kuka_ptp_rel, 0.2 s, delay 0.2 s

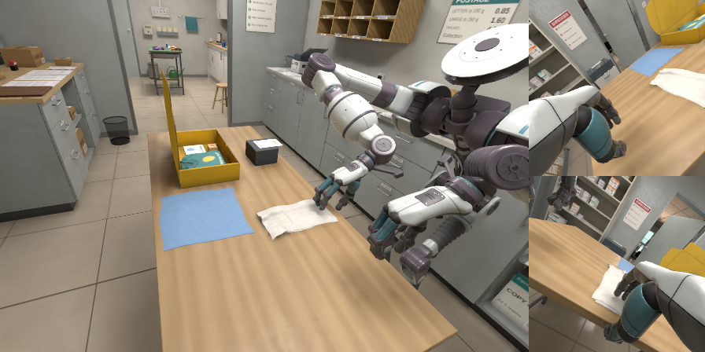R joints 143 28 -117 130 35 -83 115, 671 19 23, 32 0 -95, 95 0 32, 63, tips 22 16 154, 30 99 155, 6 99 155. L joints 114 68 -67 118 66 -69 39, 738 293 125, 9 -2 -100, -97 21 -9, 37, tips 21 -30 153, 30 -87 155, 6 -87 155. Torso joints 295. Base. Camera 1178 534 525, -37 -77 -52, -92 39 7

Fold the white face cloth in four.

R: PTP_REL {A1 -0.62, A2 -0.14, A3 -0.17, A4 -0.30, A5 -0.35, A6 -0.03, A7 -0.06}
R: GRIP(58.8)
R: SET_thumb({thumb_x -0.5, thumb_y -2.6, thumb_z 0.4})
R: SET_index({index_x 0.0, index_y 2.3, index_z 0.7})
R: SET_middle({middle_x 0.0, middle_y 1.9, middle_z 0.7})
